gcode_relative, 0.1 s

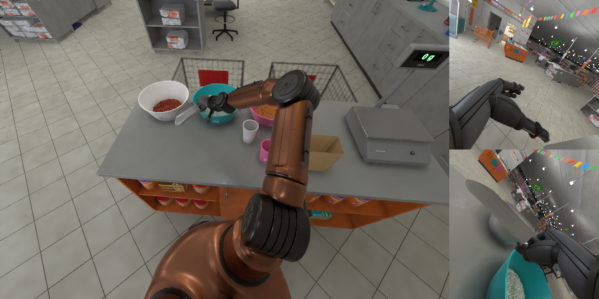R 615 -381 172, 37 -4 -93, 92 15 36, 0, tips 28 53 93, 19 35 54, 4 33 53, -9 31 49. L 499 396 347, 73 -63 -28, -64 -77 8, 81, tips 13 10 103, 18 -89 104, 3 -89 105, -11 -90 102. Camera 36 -46 770, 44 -37 -82, -64 -77 0

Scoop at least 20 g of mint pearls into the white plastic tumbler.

T1 G91 G1 X-5.5 Y-24.8 Z3.9 A0.0 B-0.7 C-5.1 S0.0
